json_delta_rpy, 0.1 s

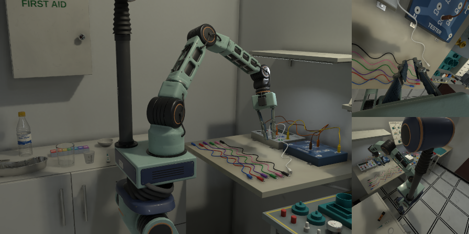R 550 59 108, -3 -36 -93, 63 -73 26, 20. Base. Camera -482 -1178 555, 41 88 -23, 91 -42 0

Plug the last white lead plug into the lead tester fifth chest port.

{"arm": {"position": {"x": -7.7, "y": -23.1, "z": -10.9}, "rotation": {"roll": -3.8, "pitch": 5.6, "yaw": 2.4}}}
